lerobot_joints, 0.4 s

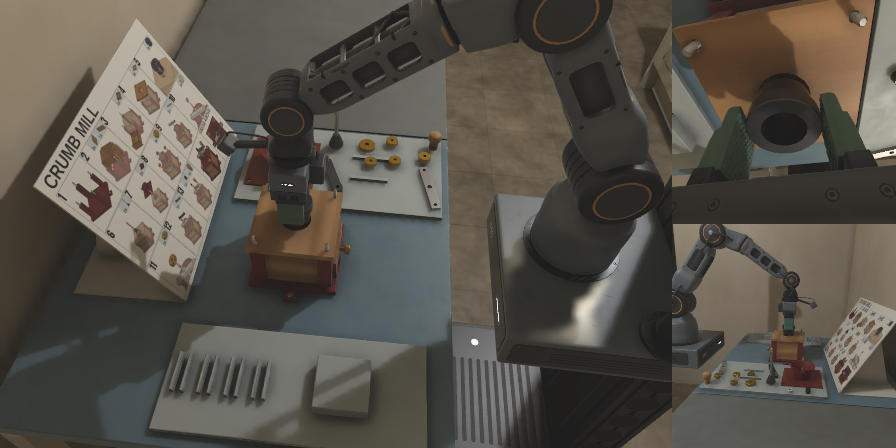R joints -5 25 99 0 56 4, 524 44 145, 0 0 -100, 3 -100 0, 56. Torso joints 520. Base. Camera 399 614 782, 7 -64 -77, -99 -12 2
{"j1.pos": -5.4, "j2.pos": 25.2, "j3.pos": 98.8, "j4.pos": 0.1, "j5.pos": 55.9, "j6.pos": 3.7, "grip.pos": 59, "t1.pos": 520.3, "forward.pos": 0.0, "left.pos": 0.0, "turn_left.pos": 0.0}

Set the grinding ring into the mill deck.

{"j1.pos": -6.5, "j2.pos": 25.2, "j3.pos": 98.9, "j4.pos": -2.7, "j5.pos": 55.9, "j6.pos": 6.4, "grip.pos": 48, "t1.pos": 520.4, "forward.pos": 0.0, "left.pos": 0.0, "turn_left.pos": 0.0}
